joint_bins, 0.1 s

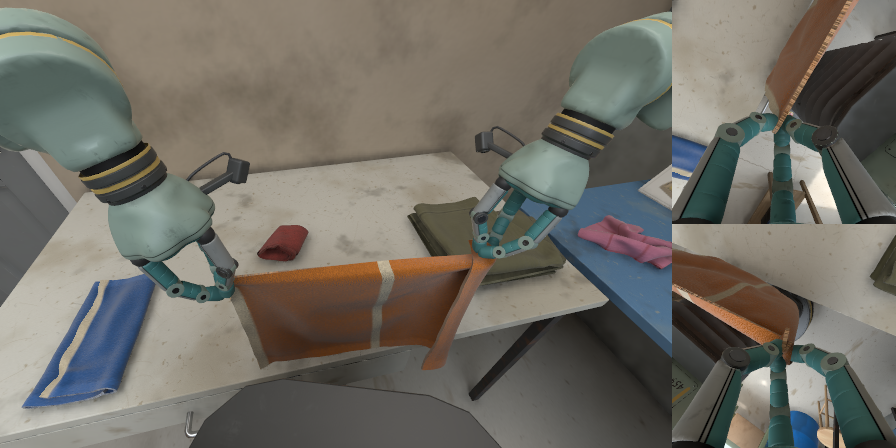R joints 104 49 -82 108 -94 112 -68, 408 -173 1052, -18 32 -93, 7 -94 -34, 2, tips 0 -5 146, 1 12 146, -9 -3 146. L joints 114 56 -82 137 -88 100 -48, 301 171 1052, -3 -27 -96, -19 -94 27, 0, tips 0 3 148, 10 -10 148, -4 -5 148. Torso joints 304. Base. Head 6 42. Camera 108 9 1345, 74 8 -67, 10 -99 0

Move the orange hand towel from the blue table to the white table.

129 128 128 129 128 128 125 66 128 128 128 128 128 128 128 128 128 128 128 129 130 128 126 132 77 128 128 128 128 128 128 128 128 128 128 128 128 128 128 128
